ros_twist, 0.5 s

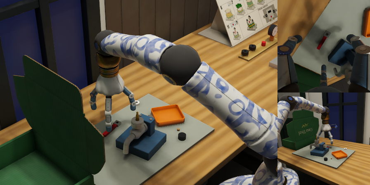R 622 -47 82, -1 0 -100, -100 1 1, 131, tips 0 -71 147, 64 37 147, -64 37 147. Base. Camera -108 898 957, 46 -69 -56, -84 -55 -1

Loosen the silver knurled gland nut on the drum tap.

twist: {linear: {x: -0.038, y: 0.010, z: 0.135}, angular: {x: -0.01, y: 0.01, z: -0.11}}
gripper: {position: 0.098}
thumb: {thumb_x: 0.000, thumb_y: 0.015, thumb_z: 0.001}
index: {index_x: -0.028, index_y: -0.016, index_z: 0.001}
middle: {middle_x: 0.027, middle_y: -0.015, middle_z: 0.001}
cmd_vel: {linear: {x: 0.000, y: 0.000}, angular: {z: 0.000}}
